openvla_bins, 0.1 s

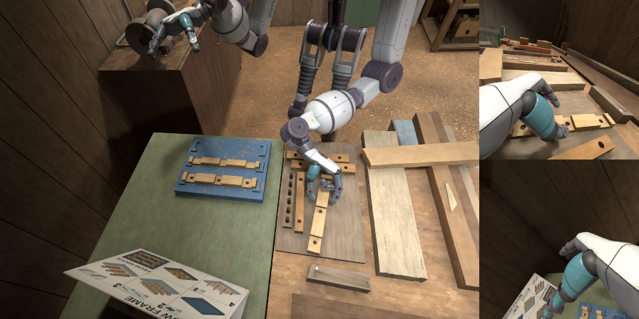R -205 -340 807, 2 95 -31, -99 6 14, 119, tips 21 -14 152, 30 130 154, 6 130 154. L 290 129 896, -2 99 16, -95 -7 31, 29, tips 21 -24 154, 22 -92 155, 9 -54 93. Camera 892, -13 -60 -79

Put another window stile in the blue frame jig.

128 128 128 128 128 128 255 128 128 128 128 128 128 128 128 128 128 128 128 131 126 130 61 128 128 127 128 128 128 128 128 128
